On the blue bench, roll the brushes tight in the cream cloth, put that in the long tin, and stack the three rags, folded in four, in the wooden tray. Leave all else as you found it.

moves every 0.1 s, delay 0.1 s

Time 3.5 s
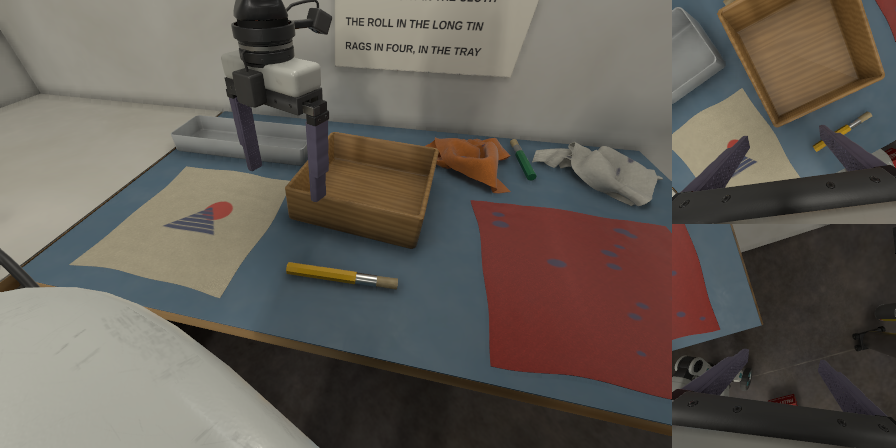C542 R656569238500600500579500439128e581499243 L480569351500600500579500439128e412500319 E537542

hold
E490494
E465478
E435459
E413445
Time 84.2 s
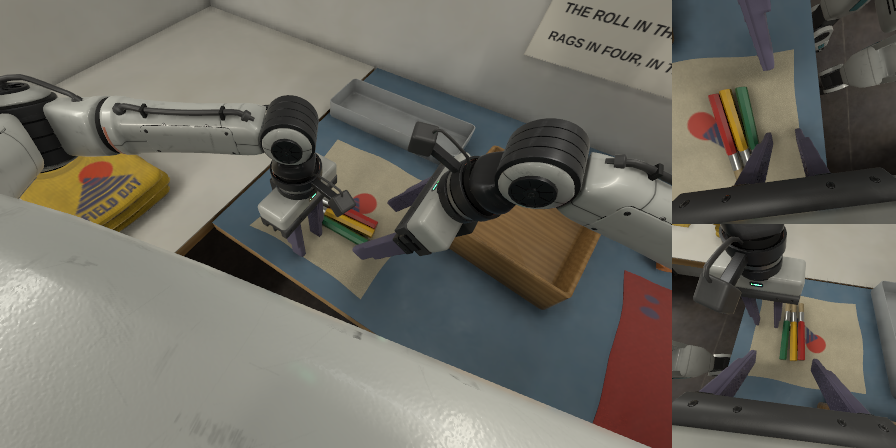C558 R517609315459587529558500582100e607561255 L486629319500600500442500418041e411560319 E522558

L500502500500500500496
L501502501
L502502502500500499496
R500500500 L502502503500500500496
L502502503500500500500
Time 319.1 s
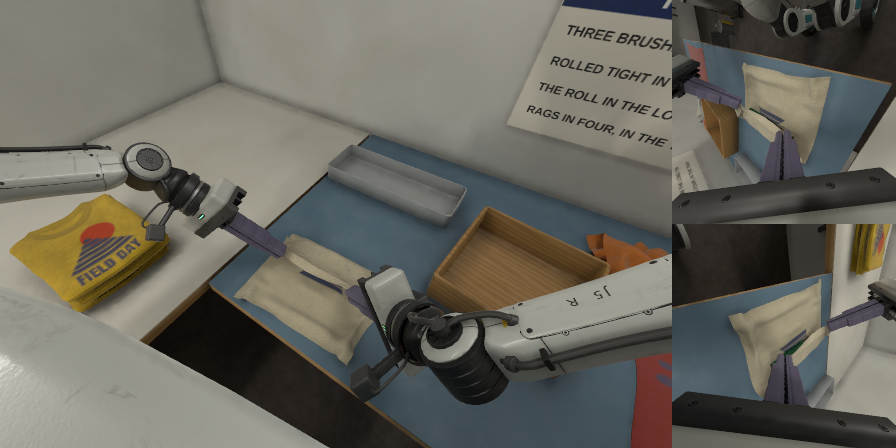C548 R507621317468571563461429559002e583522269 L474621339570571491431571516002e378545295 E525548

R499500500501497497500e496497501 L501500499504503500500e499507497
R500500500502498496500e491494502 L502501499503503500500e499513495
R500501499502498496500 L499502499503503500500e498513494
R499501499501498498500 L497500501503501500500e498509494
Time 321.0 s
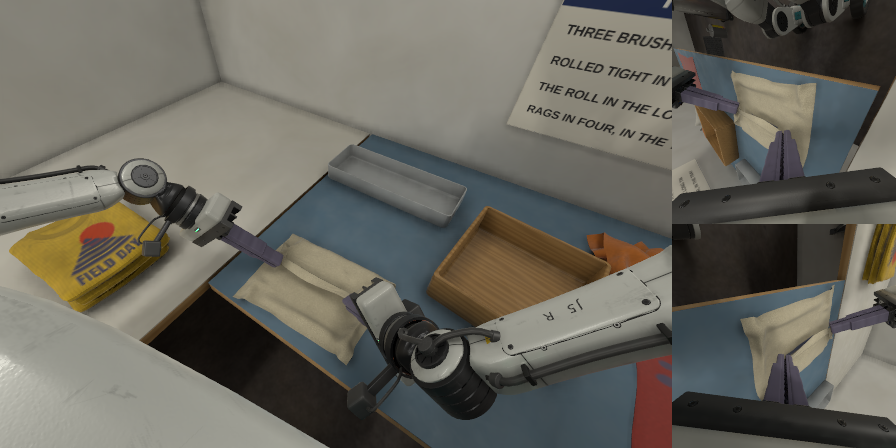C548 R506626315469571564454430555002e579525271 L471626337570571493432570524002e376556288 E525548

hold
hold
hold
L500500501
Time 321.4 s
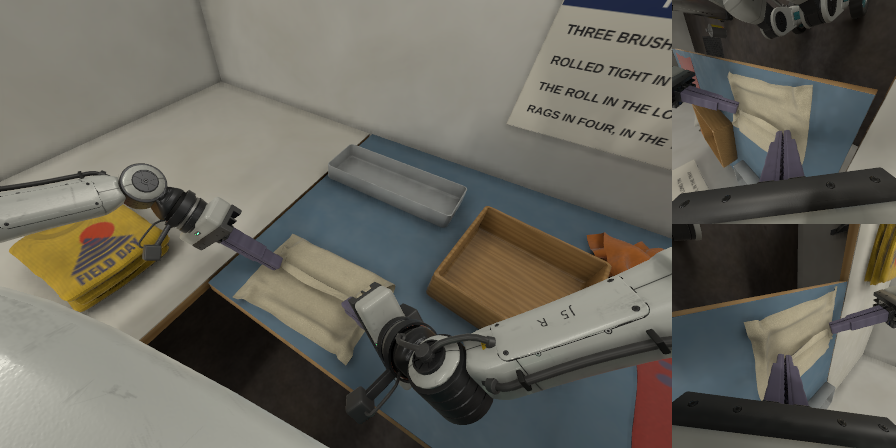C548 R506628314469571564454430555002e579526272 L471628337570571493432569524002e376557288 E525548

hold
R501502501 L501502501
R502504502 L501503502
R502504503 L502503503
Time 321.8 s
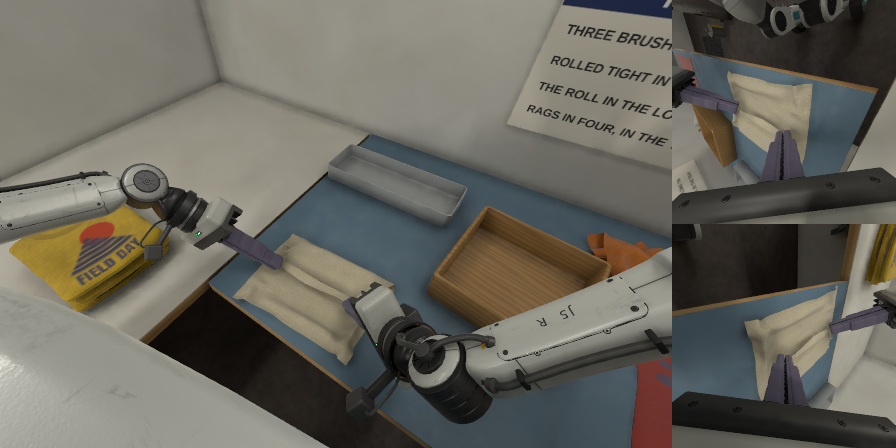C548 R506628315469571564454430555002e579527272 L471628337570571493432569525002e376558288 E525548

R503502503 L502503503
R503500503 L502501504
R503500504e507502498 L503500505
R504500505e509505497 L503500506
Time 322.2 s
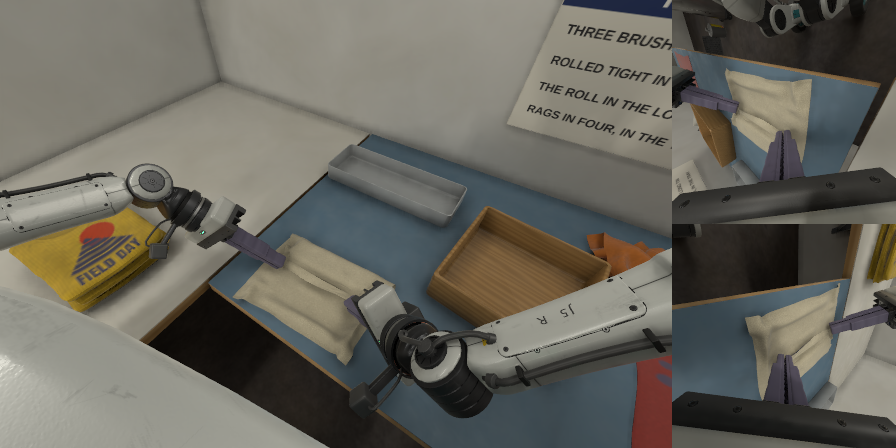C548 R507629316469571564454430555002e580527272 L472629339570571493432569525002e378561288 E525548

R505500506e508504497 L504500506
R504500506e506500498 L504500506
R504500506e502500499 L503500506
Re500499500
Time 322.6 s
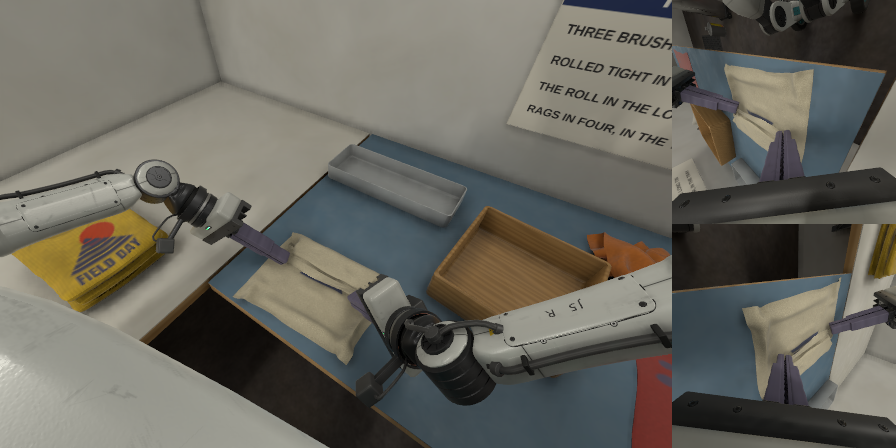C548 R509629319469571564454430555002e583529271 L474629341570571493432569525002e380565289 E525548

L501500501
hold
hold
R500499500500500500505 L499500500500500500510
L499499500500500500505
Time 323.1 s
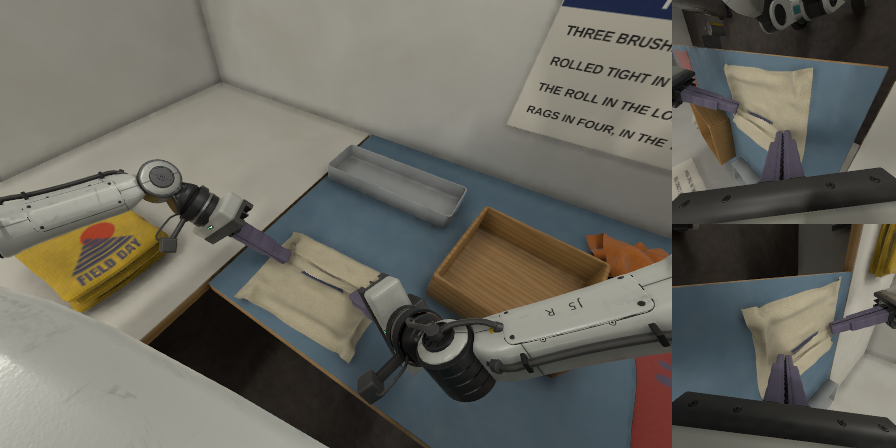C548 R509630319469571564454430555002e583529271 L475629342570571493432569524002e380566290 E525548

R500499500500500500507 L500499500500500500507
L500500500
R500499500 L500500500
hold
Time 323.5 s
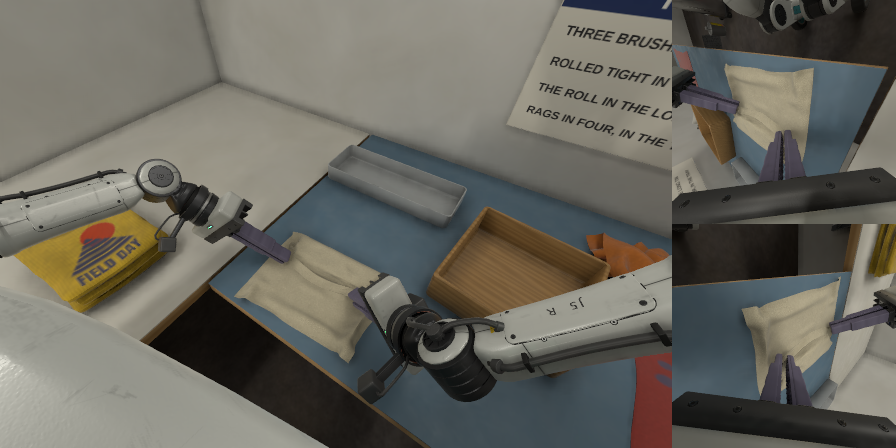C548 R509629319469571564454430555008e583529270 L474629342570571493432569524004e380565290 E525548

hold
hold
hold
hold
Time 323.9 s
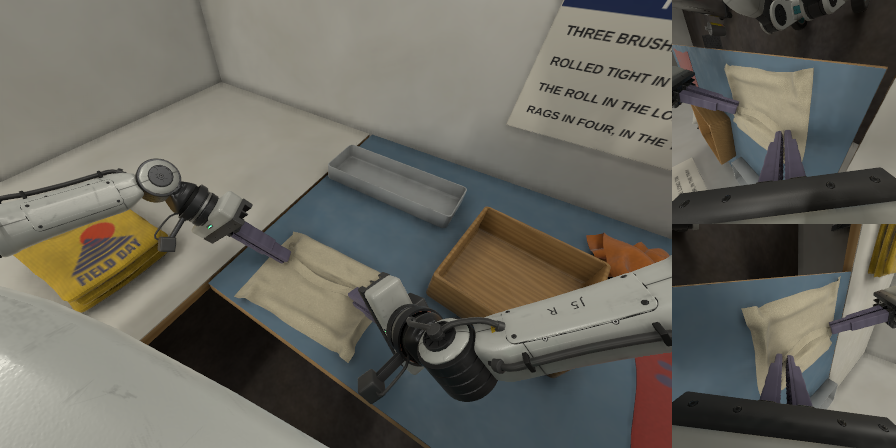C548 R509629319469571564454430555008e583529270 L474629342570571493432569524008e380565290 E525548

R500500500500500500505 L500500500500500500505
hold
L500500500
hold
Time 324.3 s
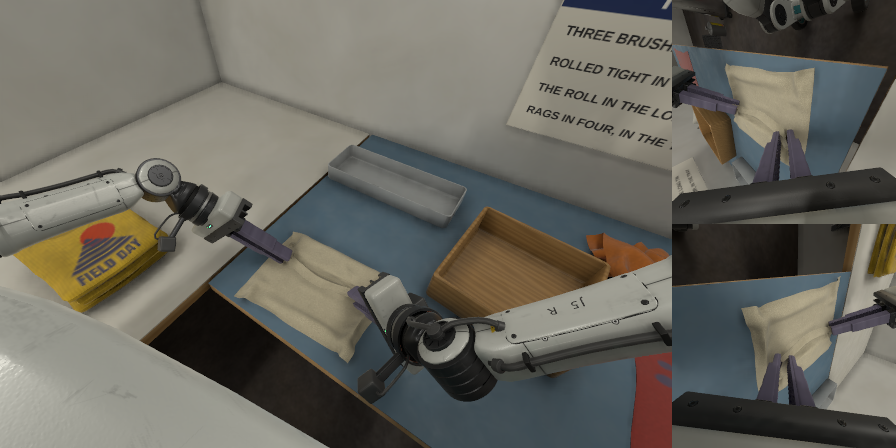C548 R509629319469571564454430555013e583529270 L474629342570571493432570524013e380565290 E525548

R500500500500500500505 L500500500500500500505
hold
hold
hold
R503494494 L493495501
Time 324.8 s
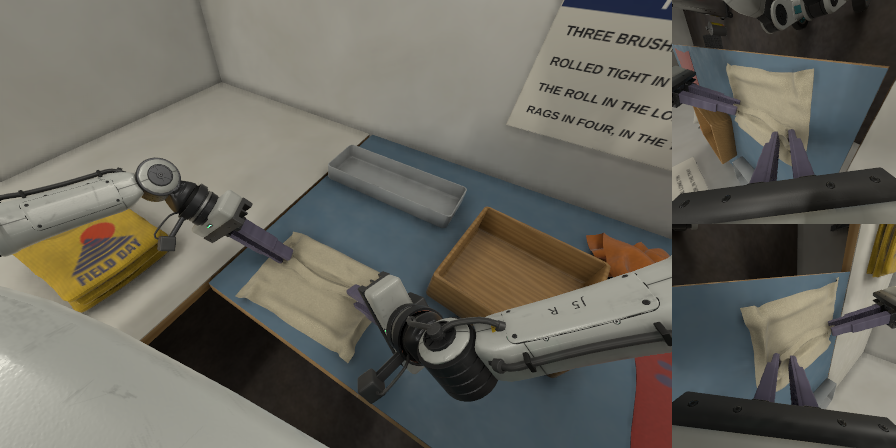C548 R509628319469570564454430554018e584529270 L475628342571571493433570524017e380565290 E525548

R505488489 L486488501
R505485489500500499503 L487484501500501500503
R506487490500500500505 L490487501500501500505
R507489492499501501500 L494489502500500501500
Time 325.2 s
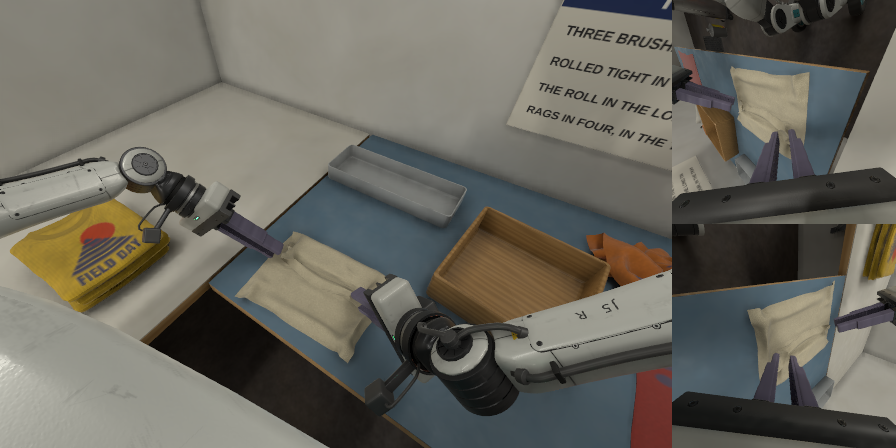C548 R511623315469571564453431555018e586524269 L470623342570571493433570525018e378560289 E525548

R508490493499501501509 L497489502501500502509
R507490494498502502500 L497490502501500503500
R507491494496503504503 L497491502502500504503
R507491494495504506500 L499491502502501506500
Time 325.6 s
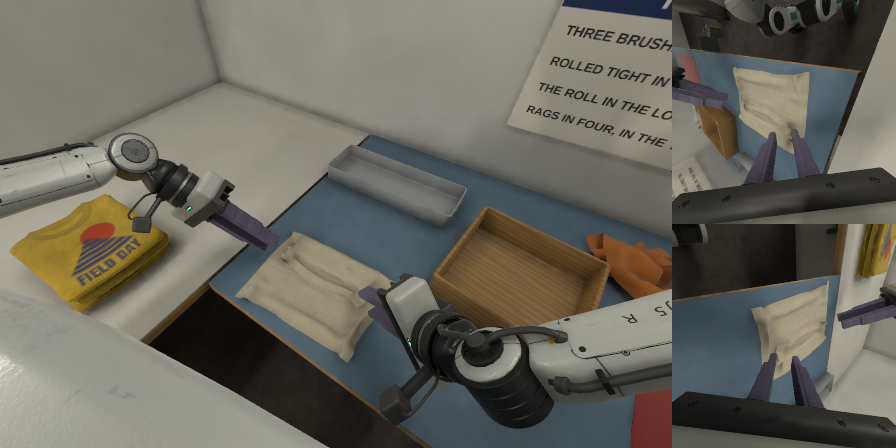C548 R514619312469572563457431558030e590520265 L468619343568573494430567526030e376555290 E525548

R507492493495505506503 L499491502502501507503
R507492494494506507500 L500492502502501508500
R507492495493507508504 L500493503503501510504
R507494495492508510500 L501494503503502511500
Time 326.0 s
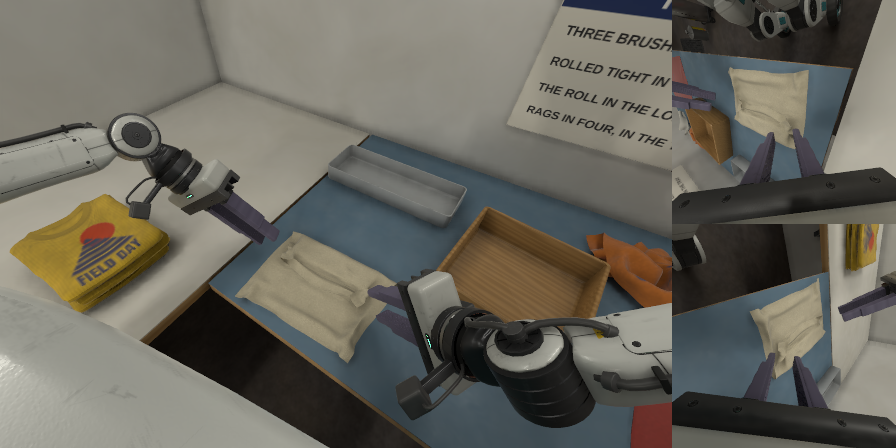C548 R518615309466573559470432567037e596517260 L468615344559581496423557529037e377553291 E525548

R507495495491509510503 L501495503503503513503
R507496495490509510500 L502496503503504514500
R506496496490509510500 L502496504503504513500
R504498498494506507500 L501497503502502508500
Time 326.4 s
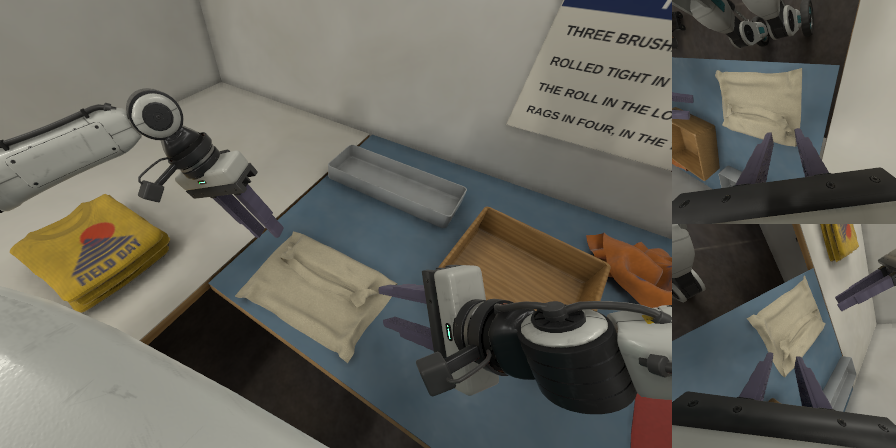C548 R521613307462576553490439579040e602516255 L468613346541591498415539535040e383560297 E525548

R501499499498502502500
L500501500
hold
hold
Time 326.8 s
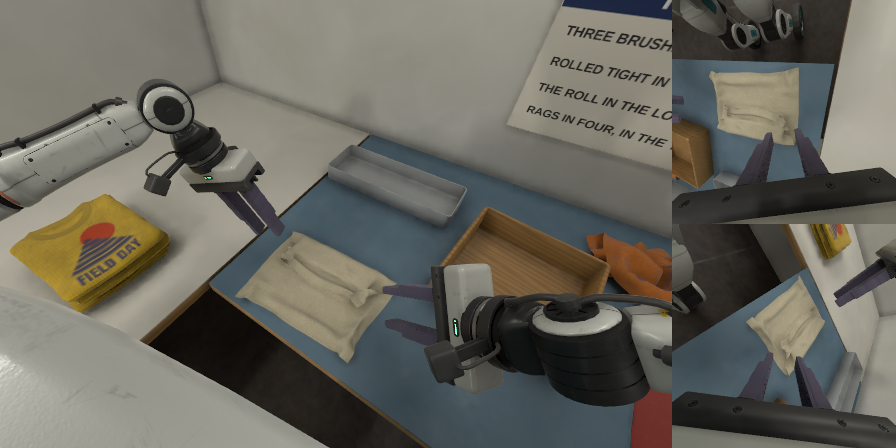C548 R521612306461576552495442581040e604515253 L468613346537593499414535537040e386562300 E525548

hold
hold
L501499500
hold
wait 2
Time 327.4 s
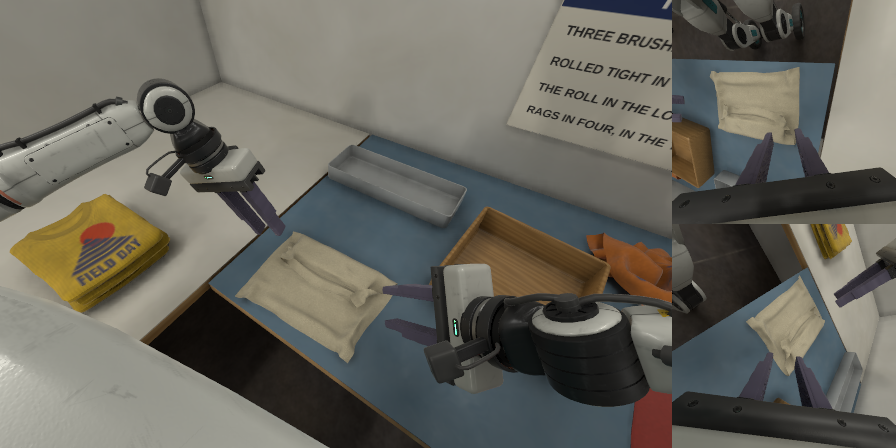C548 R521612306461576552495442581040e604515253 L469612346537593499414535537040e386562300 E525548

L513502497501503505514
L526504494502506510528
L531504494502506511500
L528505494502506510540
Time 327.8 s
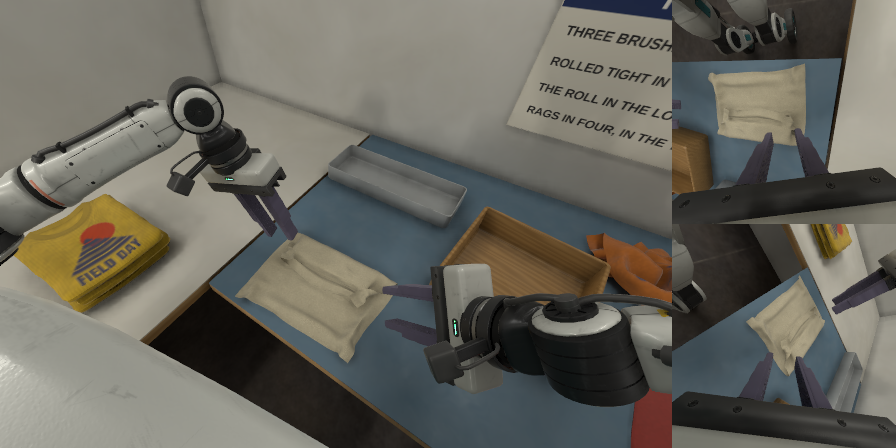C548 R521612306462576552495442581040e604515253 L476614344528596498413526542040e393567305 E525548

L525506494502505509540
L523506494501504508540
L520506493501504507540e526502514
L517507493501504506540e521497513
